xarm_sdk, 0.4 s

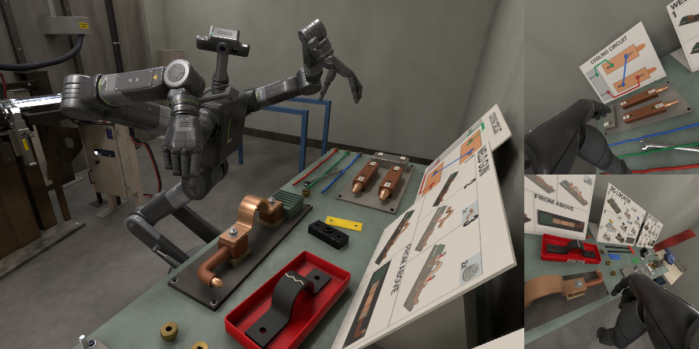R 241 -576 164, 0 0 -100, 39 -92 0, 41, tips 15 9 124, 15 86 125, 7 44 74, -10 40 66, -21 39 60. L 501 -44 267, 0 0 -100, -100 0 0, 96, tips 15 12 123, 21 -106 124, 4 -106 125, -13 -107 122, -28 -104 102. Base. Camera 538 -1095 437, -25 88 -40, 96 28 1
right.set_servo_cartesian([241.0, -575.6, 164.2, 179.7, -0.1, 22.8])
right.set_gripper_position(363)
right.move_thumb(14.6, 8.8, 123.9)
right.move_index(15.2, 85.7, 125.1)
right.move_middle(6.7, 44.0, 74.4)
right.move_ring(-9.6, 40.4, 65.7)
right.move_little(-21.4, 39.2, 59.5)
left.set_servo_cartesian([500.7, -44.3, 267.2, 179.9, 0.1, -90.0])
left.set_gripper_position(850)
left.move_thumb(15.0, 12.0, 123.1)
left.move_index(21.1, -105.6, 124.2)
left.move_middle(4.0, -106.2, 125.3)
left.move_ring(-12.5, -106.9, 121.5)
left.move_little(-28.1, -104.4, 102.2)
base.move(0.0, 0.0, 0.0)

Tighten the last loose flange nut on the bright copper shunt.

right.set_servo_cartesian([207.0, -566.8, 185.8, 180.2, 0.0, 33.5])
right.set_gripper_position(365)
right.move_thumb(14.7, 8.6, 123.9)
right.move_index(15.2, 86.0, 125.1)
right.move_ring(-9.6, 40.5, 65.6)
right.move_little(-21.3, 38.7, 59.6)
left.set_servo_cartesian([500.3, -44.8, 267.3, 179.9, 0.1, -90.0])
